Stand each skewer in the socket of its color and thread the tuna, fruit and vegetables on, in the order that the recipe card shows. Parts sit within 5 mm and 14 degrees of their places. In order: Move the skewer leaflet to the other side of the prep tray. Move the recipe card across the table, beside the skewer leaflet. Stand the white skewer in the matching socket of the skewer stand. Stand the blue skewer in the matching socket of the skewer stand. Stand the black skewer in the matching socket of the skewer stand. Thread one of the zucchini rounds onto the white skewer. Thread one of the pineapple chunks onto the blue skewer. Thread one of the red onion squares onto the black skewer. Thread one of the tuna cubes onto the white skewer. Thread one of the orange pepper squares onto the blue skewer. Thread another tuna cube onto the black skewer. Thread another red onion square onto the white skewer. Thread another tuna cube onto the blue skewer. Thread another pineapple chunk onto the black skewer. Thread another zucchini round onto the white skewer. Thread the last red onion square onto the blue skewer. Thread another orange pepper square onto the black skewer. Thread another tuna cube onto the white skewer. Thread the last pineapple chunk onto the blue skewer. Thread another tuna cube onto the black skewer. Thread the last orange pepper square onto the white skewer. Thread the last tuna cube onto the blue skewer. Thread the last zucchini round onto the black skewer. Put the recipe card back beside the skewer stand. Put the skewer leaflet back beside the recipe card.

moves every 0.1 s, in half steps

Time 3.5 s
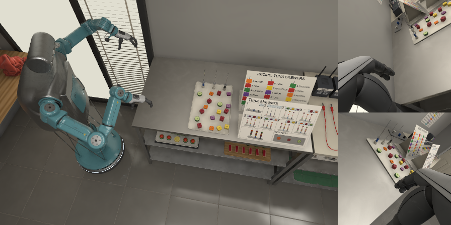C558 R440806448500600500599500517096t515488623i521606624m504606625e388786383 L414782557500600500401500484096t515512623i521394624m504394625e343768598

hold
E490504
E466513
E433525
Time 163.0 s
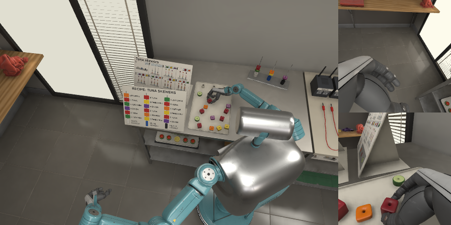C558 R555853488447576464443500582012t515527624i516564625m506544571e643815432 L410776312541567561590458486036t515479625i521428626m504428625e476767269

R523438504500506500500i501489497m500500497
R548428508500510500500m500500497e558476506
R573428511500516500500m500500497
R588430515500518500500
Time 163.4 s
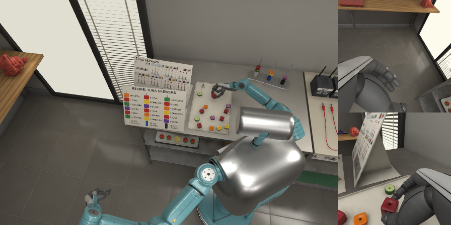C558 R565839489444577468450499587012t515527624i516564625m506544567e655811433 L410776312541567561590458486036t515479625i521428626m504428625e476767269

R592434514498520500500m500500497
R592432516498520500500
R592432516500520500500m500500497
R592430516500520500500
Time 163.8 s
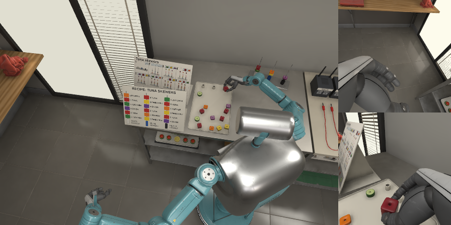C558 R582827493440576475462500592012t515527624i516564625m506544564e671805430 L410776312541567562590458486036t515479625i521428626m504428625e476767269

R592430514498520500500
R592432514498520500500
R592432514500520500500
R592432516500520500500
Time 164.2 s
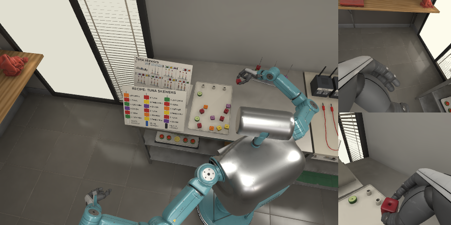C558 R601812496437576485476500597012t515527624i516564625m506544563e685794426 L410776312541567562590458486036t515479625i521428626m504428625e476767269

R590432516500520500500
R592438516500520500500
R596446515500522500500
R599456517500522498500
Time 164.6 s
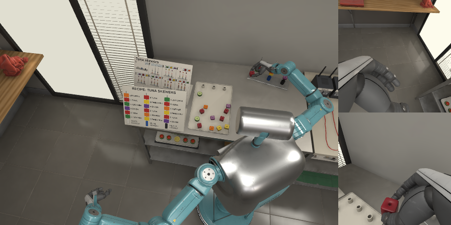C558 R623797500435576496493500600012t515527624i516564625m506544563e696782420 L410776312541567562590458486036t515479625i521428626m504428625e476767269

R600468517500520498500
R605484518500520500500
R611498519498520500500
R615506518498522498500
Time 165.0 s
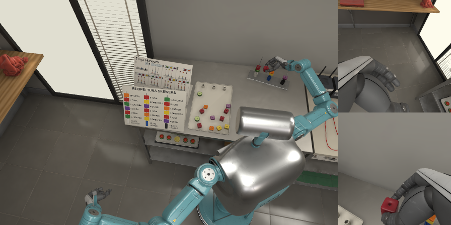C558 R645793504435576505508500600012t515527624i516564625m506544563e699783414 L410776312541567562590458486036t515479625i521428626m504428625e476767269

R613510518500522498500
R613512518500522500500
R613512520500520500500
R613512520500520498500
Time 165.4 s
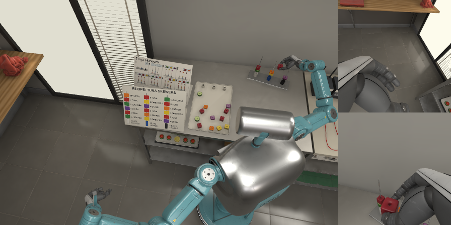C558 R669794509437576515523500597012t515527624i516564625m506544563e699788411 L410776312541567562590458486036t515479625i521428626m504428625e476767269

R613512520500522498500
R611512519500522498500
R607510519500520498500
R588508517500518498500
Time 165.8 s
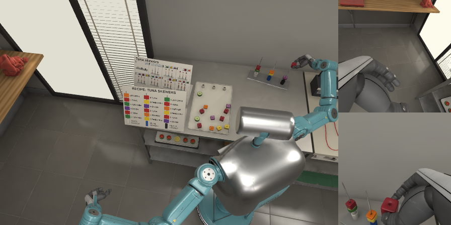C558 R690796513440576523536500593012t515527624i516564625m506544563e699785412 L410776312541567562590458486036t515479625i521428626m504428625e476767269

R563506511500514498500
R536504506
hold
R502502502
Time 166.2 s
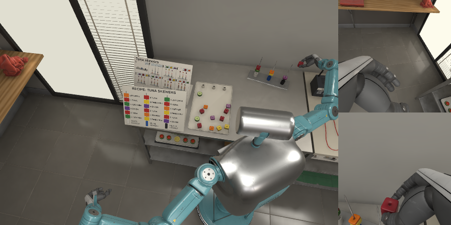C558 R702797515442577527543500590012t515527624i516564625m506544563e699783413 L410776312541567561590458486036t515479625i521428626m504428625e476767269

hold
hold
R481502520502502500500e501490504
R464504535502504500500e500480512
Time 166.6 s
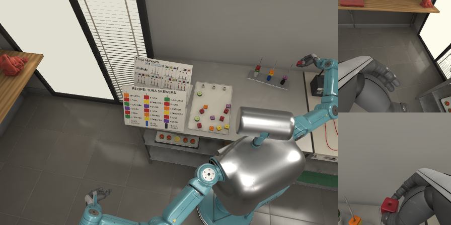C558 R699798517442577528544500590012t515527624i516564625m506544563e699783414 L410776312541567561590458486036t515479625i521428626m504428625e476767269

R462506537
R472508527
R486510515
R495514505
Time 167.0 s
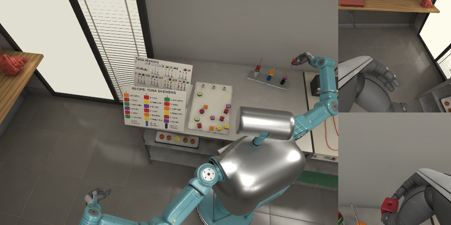C558 R694800522443577529544500590012t515527624i516564625m506544563e699779417 L410776312541567561590458486036t515479625i521428626m504428625e476766269

R498520500
R500528500
R500552500
R500580500
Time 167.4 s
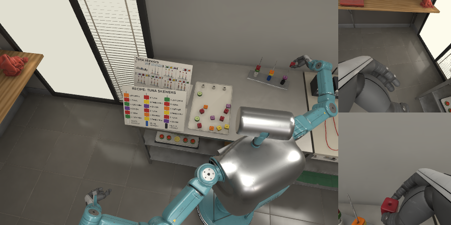C558 R694808522443577529544499590012t515527624i516564625m506544563e698783416 L410776312541567561590458486036t515479625i521428626m504428625e476766269

R500596500
R500596502
R500594500
R498590500
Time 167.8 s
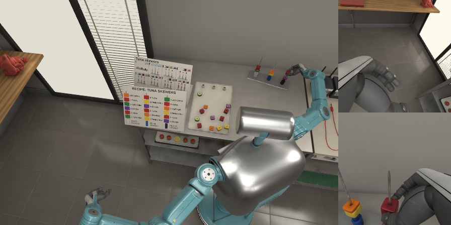C558 R694828522443577529544499590012t515527624i516564625m506544563e694793416 L410776312541567561590458486036t515479625i521428626m504428625e476766269

R498562500
R500528500
hold
hold
hold
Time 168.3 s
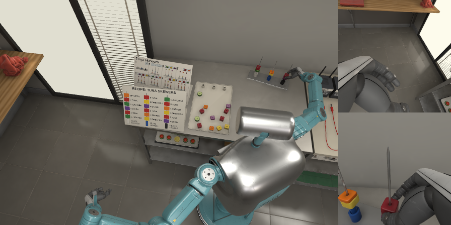C558 R694834522443577529544499590012t515527624i516564625m506544563e691796417 L410776312541567561590458486036t515479625i521428626m504428625e476766269

Rt501509498i501492498m500501500
R500498500t500503499i500497499
R500496500t500499500i500501500m500499500
R500494500t500499500i500501500m500499500
R500484500t500498500i500502500
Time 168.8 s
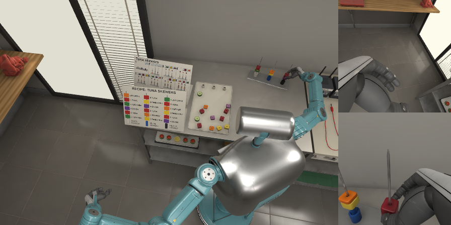C558 R694833522443577529544499590015t515525624i515567625m506544563e691796417 L410776312541567561590458486036t515479625i521428626m504428625e476766269

R500468500t500498500i500502500
R500440500t500495500i500506500m500500502
R500414500m500500506e527456493
R500398500m500499507
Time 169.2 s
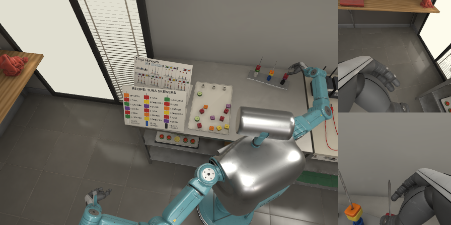C558 R694819522443577529545499590022t515521624i515572625m506543567e695791416 L410776312541567561590458486036t515479625i521428626m504428625e476767269

R500392498t500498500i500503500m500500506
R493400495t500497500i500504500m500500505
R482416491500498500500m500501504
R457456477498494500500
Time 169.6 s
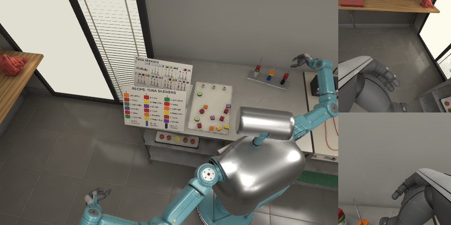C558 R691800521443577529544499590027t515518624i515576625m506543573e699782415 L410776312541567561590458486036t515479625i521428626m504428625e476767269

R432498461497490496500
R416524452499490496500m500500501
R410530451499490496500
R408532449499488496500
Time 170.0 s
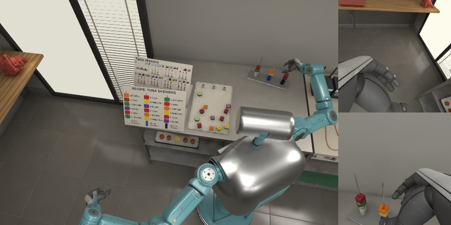C558 R676804512443579525538499592027t515518624i515576625m506544574e699790409 L410776312541567561590458486036t515479625i521428626m504428625e476767269

R408534449499488496500
R410534449497488496500e499526474
R408534451497488496500
R408532451497488496500
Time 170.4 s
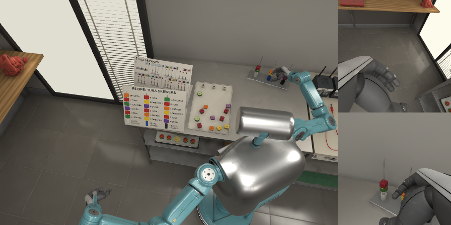C558 R654812500444581519530498595027t515518624i515576625m506544574e699797403 L410776312541567561590458486036t515479625i521428626m504428625e476767269

R408532449499488496500
R408534449499488496500
R408534449497488496500
R408532451497488496500
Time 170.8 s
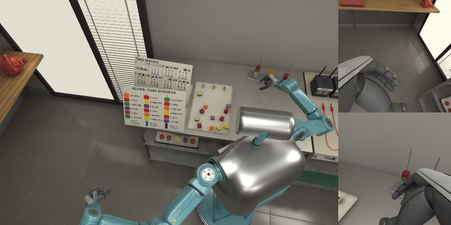C558 R637818490446583514523498597027t515518624i515576625m506544574e697801401 L410776312541567561590458486036t515479625i521428626m504428625e476767269

R408532451499488496500
R408532451499490496500
R408532449499490496500
R408532449497488496500
